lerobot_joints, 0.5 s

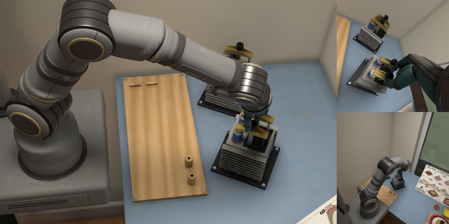R joints 28 23 22 104 24 38 -71, 503 3 167, -8 -10 -99, 70 71 -13, 13, tips 13 21 104, 13 57 106, 5 36 62. Torso joints 579. Base. Camera 229 -694 1071, 8 64 -77, 99 -12 0
{"j1.pos": 28.0, "j2.pos": 22.8, "j3.pos": 22.3, "j4.pos": 104.4, "j5.pos": 24.0, "j6.pos": 38.5, "j7.pos": -71.2, "grip.pos": 16, "thumb_x.pos": 12.9, "thumb_y.pos": 21.0, "thumb_z.pos": 104.4, "index_x.pos": 13.0, "index_y.pos": 57.2, "index_z.pos": 105.7, "middle_x.pos": 4.9, "middle_y.pos": 36.5, "middle_z.pos": 62.2, "t1.pos": 579.1, "forward.pos": 0.0, "left.pos": 0.0, "turn_left.pos": 0.0}

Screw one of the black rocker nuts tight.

{"j1.pos": 27.8, "j2.pos": 44.0, "j3.pos": 30.6, "j4.pos": 74.7, "j5.pos": 6.5, "j6.pos": 78.9, "j7.pos": -116.6, "grip.pos": 17, "thumb_x.pos": 13.0, "thumb_y.pos": 20.8, "thumb_z.pos": 104.4, "index_x.pos": 12.9, "index_y.pos": 56.2, "index_z.pos": 105.7, "middle_x.pos": 4.8, "middle_y.pos": 37.0, "middle_z.pos": 61.9, "t1.pos": 579.1, "forward.pos": 0.0, "left.pos": 0.0, "turn_left.pos": 0.0}
